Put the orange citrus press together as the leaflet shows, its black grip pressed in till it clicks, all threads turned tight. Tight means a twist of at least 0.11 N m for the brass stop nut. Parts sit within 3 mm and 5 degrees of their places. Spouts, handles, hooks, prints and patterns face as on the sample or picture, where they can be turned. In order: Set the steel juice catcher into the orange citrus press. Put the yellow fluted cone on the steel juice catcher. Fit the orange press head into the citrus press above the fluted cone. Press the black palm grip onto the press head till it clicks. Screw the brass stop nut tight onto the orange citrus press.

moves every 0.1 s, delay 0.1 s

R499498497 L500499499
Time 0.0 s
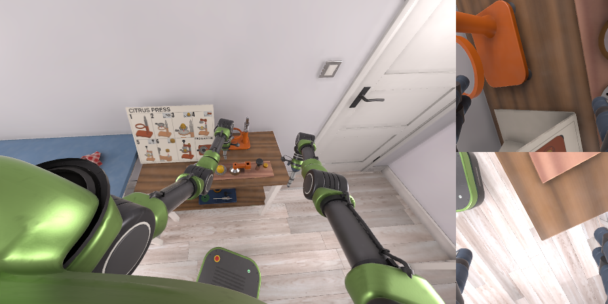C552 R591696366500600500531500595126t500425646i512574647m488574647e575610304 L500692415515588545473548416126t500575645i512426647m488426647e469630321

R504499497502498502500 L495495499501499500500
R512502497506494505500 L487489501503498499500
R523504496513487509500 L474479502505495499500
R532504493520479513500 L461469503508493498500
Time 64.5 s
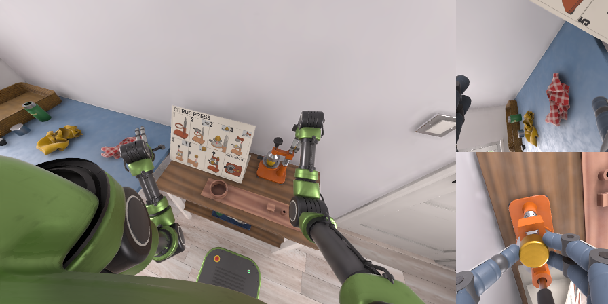C552 R587652382499600496456496410023t500480645i512520646m488521646e566630290 L397639379462534586514594469126t500575645i512426647m488426647e445654272

hold
hold
hold
hold
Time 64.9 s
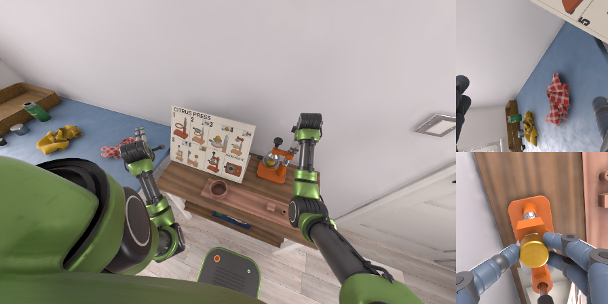C552 R587654382499600496456496410023t500480645i512520646m488521646e566630289 L397639379462534586514594469126t500575645i512426647m488426647e445654272

R500499499500500501500
hold
R500500498
R501502498500500501500
R501503498
R501503499
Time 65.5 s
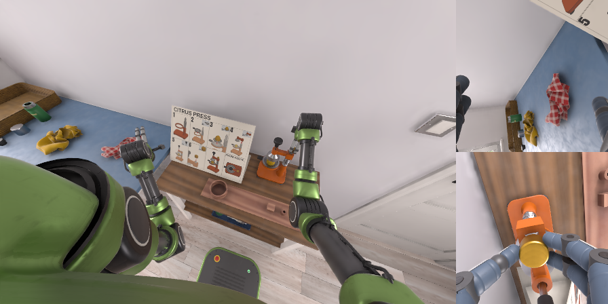C552 R587654382498600496456495410023t500480645i512520646m488521646e566630289 L397639379462534586514594469126t500575645i512426647m488426647e445654272

R500503499
R500503498
R500503498
R500502498
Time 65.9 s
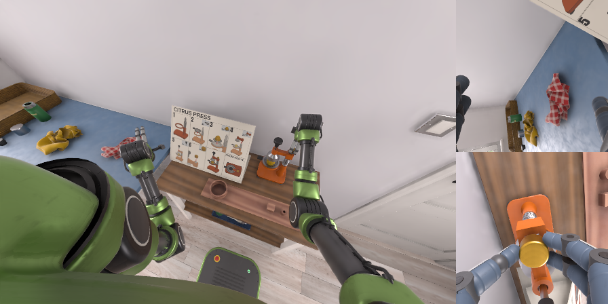C552 R587655382498600496456495410023t500480645i512520646m488521646e566631289 L397639379462534586514594469126t500575645i512426647m488426647e445654272

R501502498
R501502498
R501502499
R500501499
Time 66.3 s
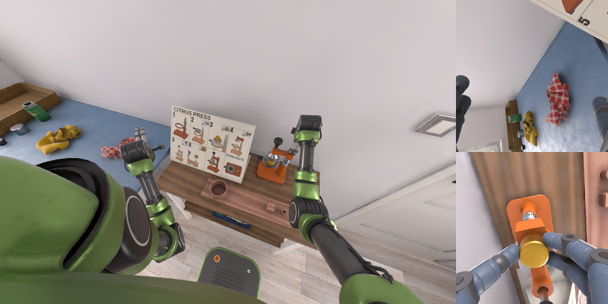C552 R587656381498600496456495410023t500480645i512520646m488521646e566631288 L397639379462534586514594469126t500575645i512426647m488426647e445654272

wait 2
Rt500504499i500495499m500496499
Rt500501500i500500501m500500501
Rt500498500i500502500m500502500
Rt500497500i500503500m500503500
Rt500496500i500504500m500504500
Rt500491500i500509500m500508500
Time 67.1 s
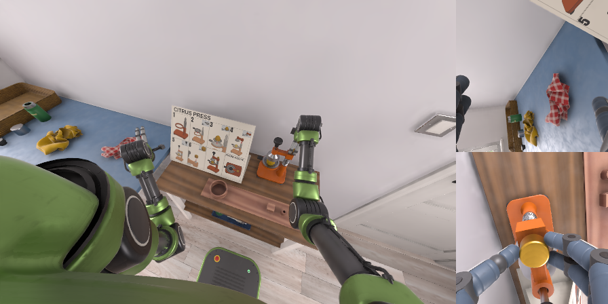C552 R587657382498600495456495410028t500478645i512522647m488523647e566631289 L397639379462534586514594469126t500575645i512426647m488426647e445654272

Rt500484500i500516500m500515500
Rt500481501i500518500m500517500
hold
Rt500492500
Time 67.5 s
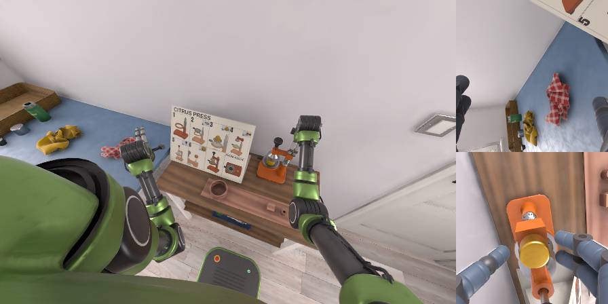C552 R587657382498600495456495410060t500461646i512538647m488538647e566631289 L397639379462534586514594469126t500575645i512426647m488426647e445654272

hold
hold
R495500495502500499500m500501500
R486501490504500498500
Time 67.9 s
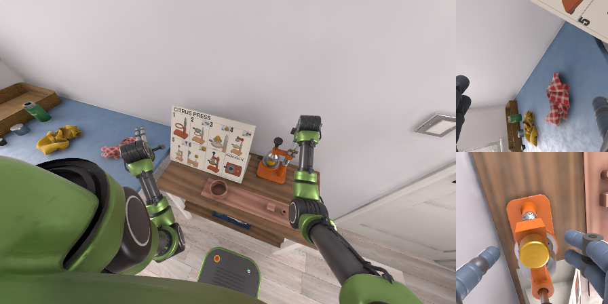C552 R587657382498600496456495410069t500456645i512542647m488542647e566631289 L397639379462534586514594469126t500575645i512426647m488426647e445654272

R486502482505500497500
R498500476
R508500471
R512499467501500500500
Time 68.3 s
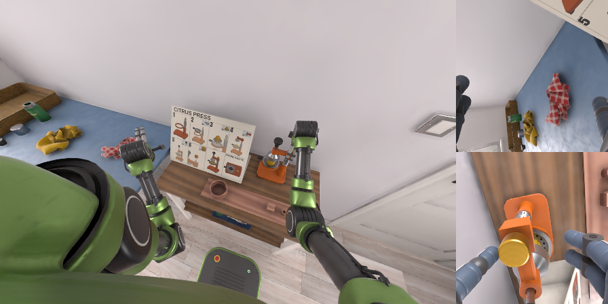C552 R584657377500600500456500410070t500456645i512542647m488543647e564636283 L397639379462534586514594469126t500575645i512426647m488426647e445654272

R504501467
R491500470t500505500
R478500480t500507500
R469499493t500507500
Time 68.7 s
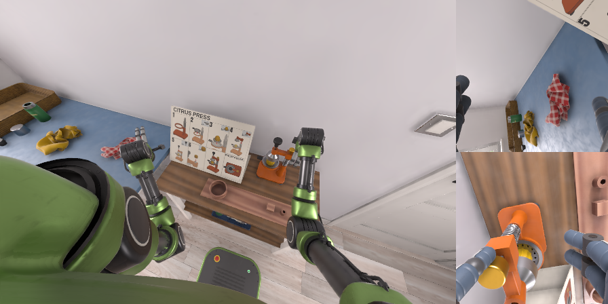C552 R585657367501600501455501411073t500452645i512542647m488543647e563641276 L397639379461534586514594469126t500575645i512426647m488426647e444654272

R469499509t500505500
R478500523
R493500529t500498501
R510500528t500495501
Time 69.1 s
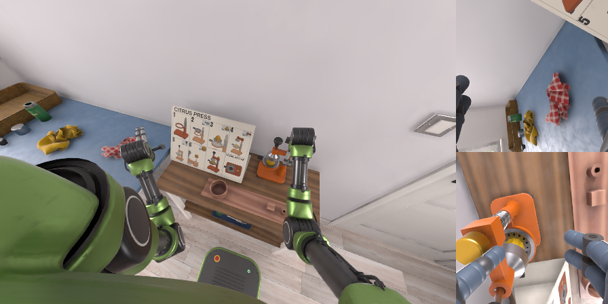C552 R577657370500600501456501410063t500463645i512542647m488543647e561641277 L397639379462534586514594469126t500575645i512426647m488426647e446654273

R524500518t500492501
R532500504t500491500
R532500488t500493500
R522499474
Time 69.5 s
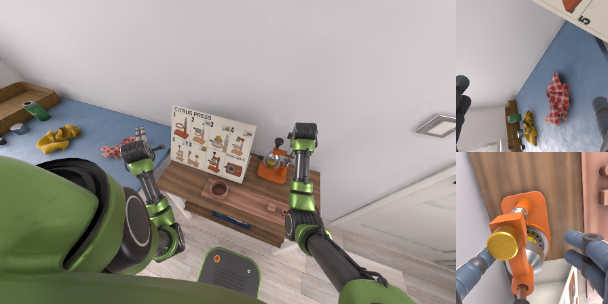C552 R584657374500600501456501410074t500452646i512542647m488543647e564637280 L398639378462534586514594468126t500575645i512426647m488426647e446654271

R506499469t500502500
R490499471t500503500
R478499482t500505500
R470499495t500505500
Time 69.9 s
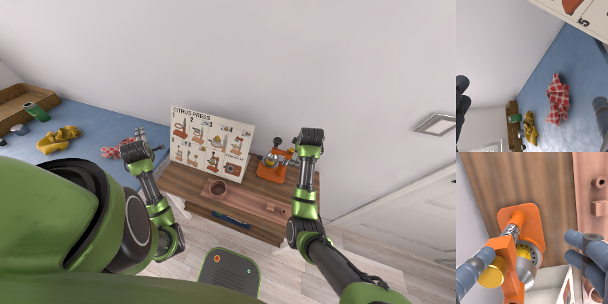C552 R584657367500600501455501411073t500453646i512542647m488543647e562641275 L397639379461534586514594469126t500575645i512426647m488426647e444654273

R471499511t500504500
R479500524
R494500529
R510500528t500494500
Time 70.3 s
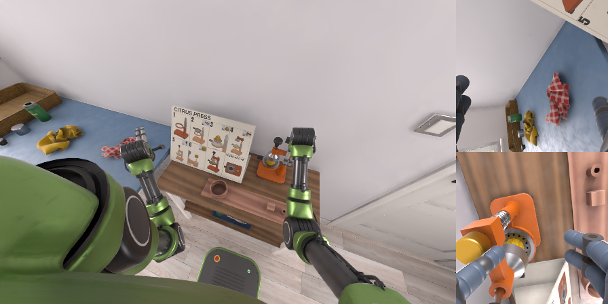C552 R577657370500600501456501410063t500463645i512542647m488543647e561641277 L397639379462534586514594469126t500575645i512426647m488426647e446654273

R524500519t500491500
R535500505t500490500
R533500487t500493500
R524499468
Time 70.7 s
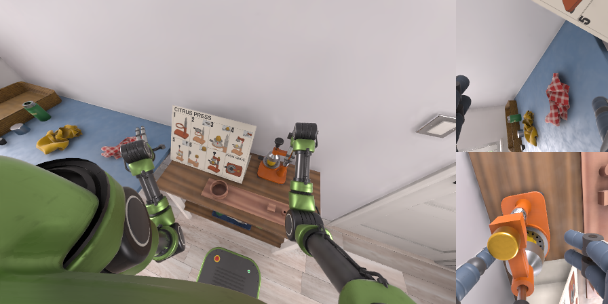C552 R583658375500600500456500410073t500452645i512542647m488543647e563637280 L398639378462535586514594468126t500575645i512426647m488426647e446654271

R505499460t500501500
R484498460t500503500
R468499474t500504500
R459500494
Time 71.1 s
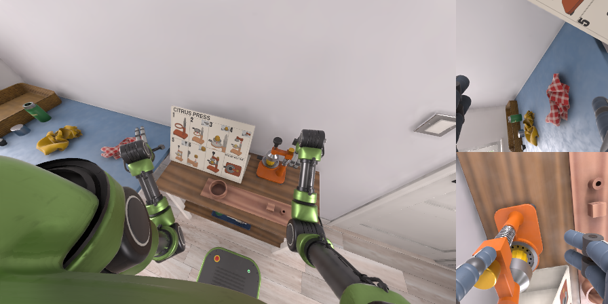C552 R584657365500600501456501410073t500453645i512542647m488543647e563642274 L397639379461534586514594469126t500575645i512426647m488426647e445654273

R463500514t500503500
R475500531
R494499538t500501500
R515499537
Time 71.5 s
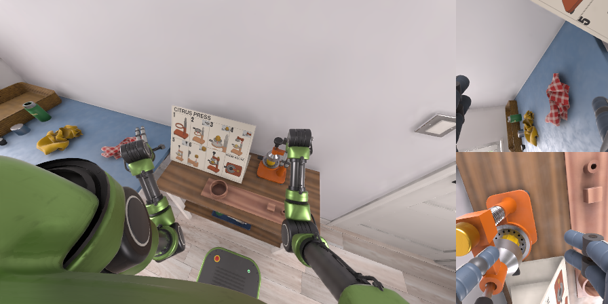C552 R574658369501600500456501410070t500456645i512542647m488543647e560642275 L397639379462534586514594469126t500575645i512426647m488426647e445654273

R531498524
R541499505
R538499484
R528499466
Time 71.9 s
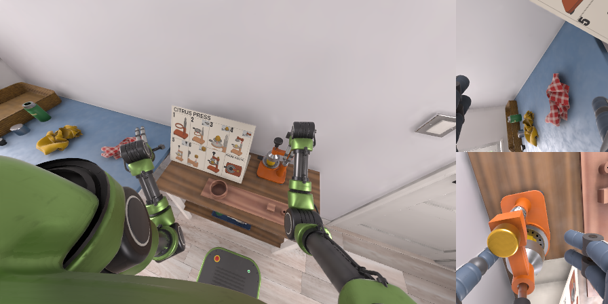C552 R583657375500600500456500410073t500453645i512542647m488543647e564637281 L397639378462534586514594469126t500575645i512426647m488426647e445654272

R508499457
R486500457t500505500
R469499470t500506500
R459500491t500503500
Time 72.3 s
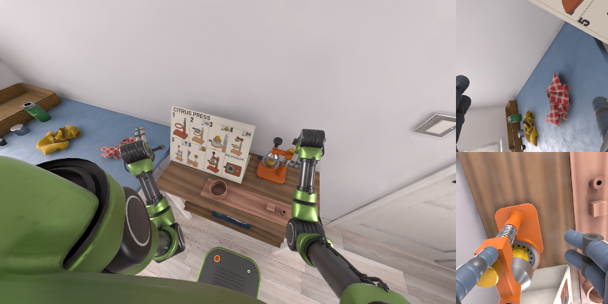C552 R584657365500600501456501410070t500455645i512542647m488543647e563642274 L397639379461534586514594469126t500575645i512426647m488426647e444654272

R462500513t500501500
R474500532t500499500
R494500539
R515499537
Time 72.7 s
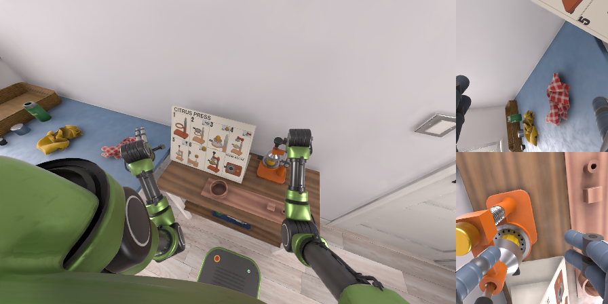C552 R574658369501600500456501410069t500457645i512542647m488543647e560642275 L397639379462534586514594469126t500575645i512426647m488426647e445654273

R532498523
R541498504
R538499483
R527499466
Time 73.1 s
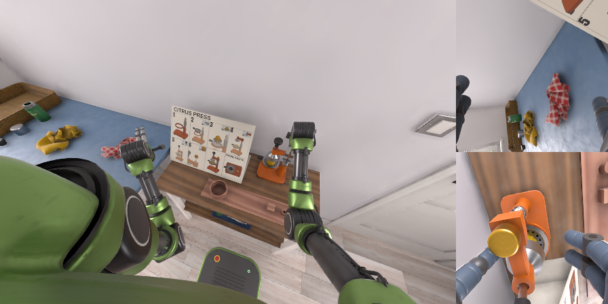C552 R582657376500600500456500410070t500455645i512542647m488543647e562637282 L397639378462534586514594469126t500575645i512426647m488426647e445654272

R511500456
R489500456t500507500
R470500468t500509501
R458499489t500507500
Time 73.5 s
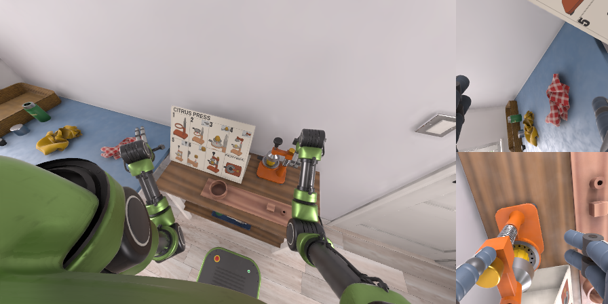C552 R582657364500600501456501410070t500455645i512542647m488543647e562643272 L397639378462534586514594469126t500575645i512426647m488426647e444654272

R461499512t500501500
R473500532t500499500
R493500540
R515500537
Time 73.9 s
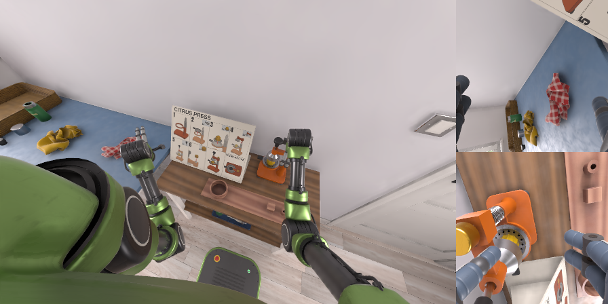C552 R574657369501600500456501410069t500457646i512542647m488543647e560642275 L397639379462534586514594469126t500575645i512426647m488426647e446654273

R532499523
R542498503
R538498483
R528499466
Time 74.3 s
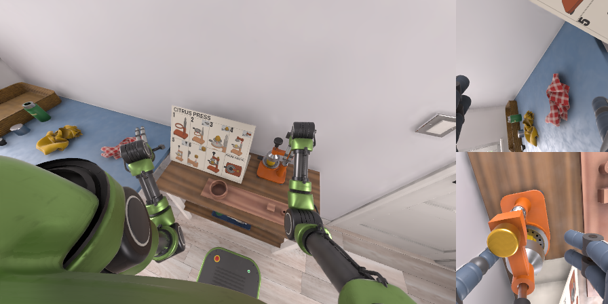C552 R581657376500600500456500410071t500455646i512542647m488543647e562637281 L397639378462534586514594469126t500575645i512426647m488426647e445654272

R521500465
R519500480t500507500
R512499508t500508500
R499499538t500502500
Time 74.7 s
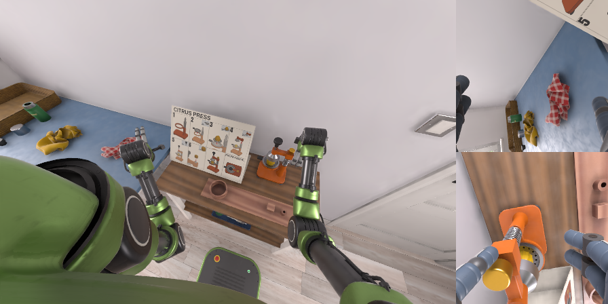C552 R589657370500600501456501410069t500456646i512542647m488543647e565640278 L397639379462534586514594469126t500575645i512426647m488426647e445654273

R490500547
R488500536t500499500
R493499517t500499500
hold
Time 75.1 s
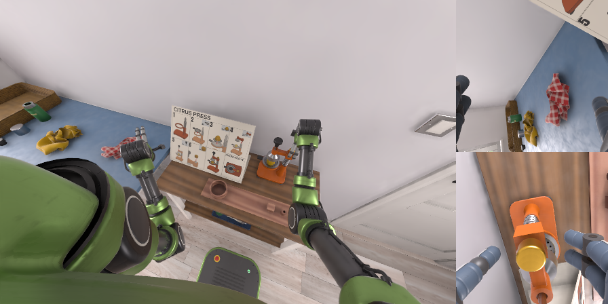C552 R587658381500600500456500410069t500457646i512542647m488543647e565634285 L397639379462534586514594468126t500575645i512426647m488426647e445654272

hold
hold
hold
hold
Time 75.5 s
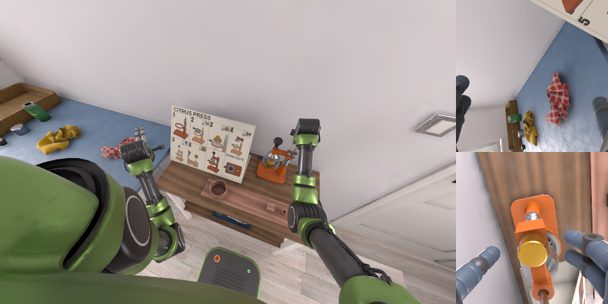C552 R587657382500600501456501410069t500456646i512542647m488543647e565633286 L397639379462534586514594469126t500575645i512426647m488426647e445654273

hold
R500500500
hold
hold
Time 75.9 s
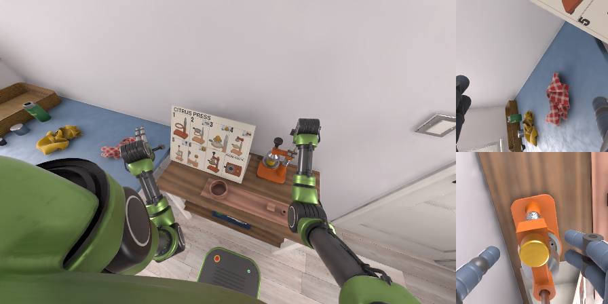C552 R587658381500600500456500410069t500456646i512542647m488543647e565633286 L397639379462534586514594469126t500575645i512426647m488426647e445654272

hold
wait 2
Rt500504500i500496500m500496500
Rt500505500i500495500m500495500
hold
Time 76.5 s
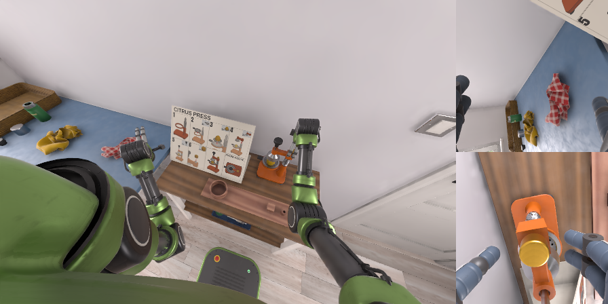C552 R587658382500600500456501410069t500457646i512542647m488542647e565633286 L397639379462534586514594469126t500575645i512426647m488426647e445654272

Rt500505500i500495500m500495500
Rt500505500i500495500m500495500
Rt500505500i500495500m500495500
Rt500505500i500495500m500495500
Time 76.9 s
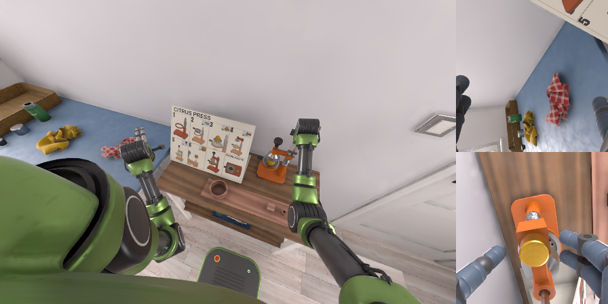C552 R587657382500600500456501410055t500464646i512535647m488536647e565633286 L397639379462534586514594469126t500575645i512426647m488426647e445654272

Rt500505500i500495500m500495500
Rt500505500i500495500m500495500
Rt500505500i500494500m500495500
Rt500505500i500494500m500495500
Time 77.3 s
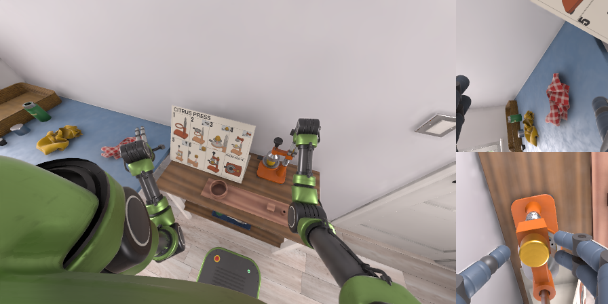C552 R587658382500600500456501410044t500469646i512530647m488530647e565633286 L397639379462534586514594469126t500575645i512426647m488426647e445654272

Rt500505500i500494500m500495500
Rt500505500i500494500m500495500
Rt500505500i500494500m500495500
Rt500505500i500494500m500495500
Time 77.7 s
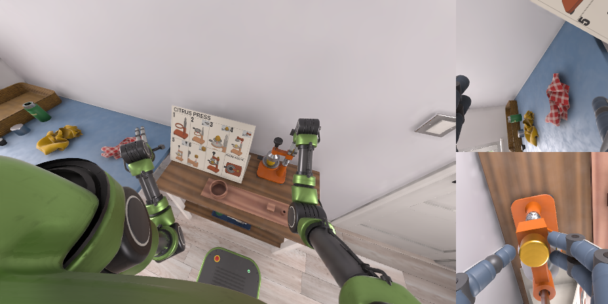C552 R587658382500600500456501410034t500474646i512524647m488525647e565633286 L397639379462534586514594469126t500575645i512426647m488426647e445654272

Rt500505500i500494500m500495500
Rt500505500i500499500m500495500
Rt500501500i500497499m500499500
Rt500509497i500491497m500493498
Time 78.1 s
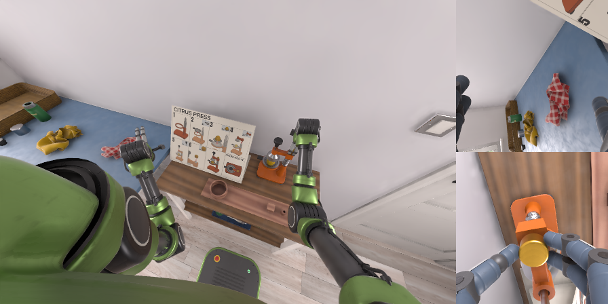C552 R587658382500600500456500410024t500480646i512520647m488521647e565633286 L397639379462534586514594469126t500575645i512426647m488426647e445654272

Rt500517493i500484494m500487495
R501500499500501500500t500516493i500485495
R501499499500505500500t500516494i500485495m500487496
R501499499500511500500
R500499499500516500500
R500499499501518500500t500516494i500484495m500486496
